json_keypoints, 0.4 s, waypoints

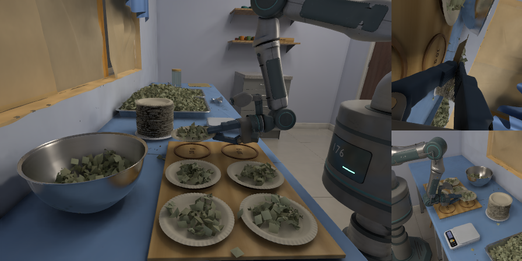R 522 -170 88, 98 4 -20, 20 1 98, 2. Base. Camera 617 531 342, -6 -94 -33, -100 5 3
{"arm": {"points": [404.6, -174.8, 112.5, 519.8, -169.8, 77.6, 524.2, -169.5, 99.3]}, "base": [0.0, 0.0, 0.000]}

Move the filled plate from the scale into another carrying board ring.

{"arm": {"points": [410.5, -175.0, 108.2, 523.8, -170.1, 67.7, 529.0, -169.8, 87.0]}}
